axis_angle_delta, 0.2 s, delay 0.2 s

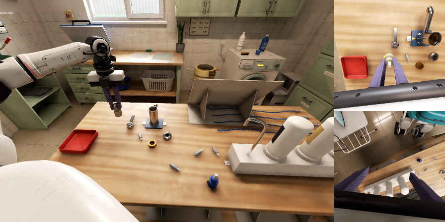R 418 -268 480, 0 0 -100, 0 100 0, 128. L 405 530 173, 1 0 -100, 65 -76 0, 23. Head 35 38. Camera 141 50 531, 64 45 -62, 58 -82 0

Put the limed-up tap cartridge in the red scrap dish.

right position: 0.0 0.0 0.0; rotation: -0.64 -0.72 0.25 0.1
left position: -7.9 5.6 -1.9; rotation: 0.00 0.04 -1.00 8.5; gripper: 1.2
